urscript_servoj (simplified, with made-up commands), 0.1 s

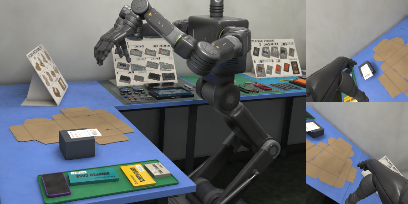R joints 80 53 -60 121 62 -94 58, 462 -206 286, -3 0 -100, 100 4 -3, 96, tips 15 -12 123, 21 106 124, 4 106 125, -13 107 122, -28 104 102. L joints 83 37 -52 95 54 -99 45, 563 197 341, -2 0 -100, -100 -3 2, 96, tips 15 12 123, 21 -106 124, 4 -106 125, -13 -107 122, -28 -104 102. Torso joints 283. Base. Camera 1020 1663 623, -38 -88 -28, -92 38 4
right: servoj([1.3917, 0.9253, -1.0391, 2.1161, 1.0784, -1.6359, 1.0047])
right: rq_move(0)
right: set_thumb([0.015, -0.012, 0.123])
right: set_index([0.021, 0.106, 0.124])
right: set_middle([0.004, 0.106, 0.125])
right: set_ring([-0.013, 0.107, 0.122])
right: set_little([-0.028, 0.104, 0.102])
left: servoj([1.4463, 0.6396, -0.9052, 1.6662, 0.9481, -1.7318, 0.7907])
left: rq_move(0)
left: set_thumb([0.015, 0.012, 0.123])
left: set_index([0.021, -0.106, 0.124])
left: set_middle([0.004, -0.106, 0.125])
left: set_ring([-0.013, -0.107, 0.122])
left: set_little([-0.028, -0.104, 0.102])
set_torso([0.283])
set_base([0.000, 0.000, 0.0000])

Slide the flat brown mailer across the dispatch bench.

right: servoj([1.3037, 0.9277, -1.0743, 1.9940, 0.9974, -1.4889, 0.8986])
left: servoj([1.3471, 0.6292, -0.9411, 1.6886, 0.8713, -1.6685, 0.8529])
set_base([0.000, 0.000, 0.0002])
